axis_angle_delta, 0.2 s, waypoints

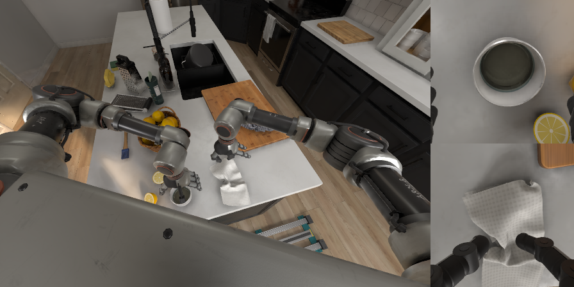R 447 64 114, 0 0 -100, 51 -86 0, 25, tips 0 -22 145, 23 103 129, 0 21 147, -23 103 129. L 283 206 96, -3 5 -100, -51 86 6, 126, tips 0 76 145, 23 -74 146, 0 -74 147, -23 -75 147. Base. Head 15 56. Camera 118 18 723, 54 14 -83, 26 -97 0

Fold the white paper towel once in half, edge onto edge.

right position: -2.8 0.3 -1.5; rotation: -0.32 0.93 0.19 0.1; gripper: 2.6; thumb: 0.0 0.0 0.0; index: 0.0 0.0 0.0; middle: 0.0 0.0 0.0; ring: 0.0 0.0 0.0
left position: 0.0 0.0 0.0; thumb: 0.0 0.0 0.0; index: 0.0 0.0 0.0; middle: 0.0 0.0 0.0; ring: 0.0 0.0 0.0
base: 0.0 0.0 0.0
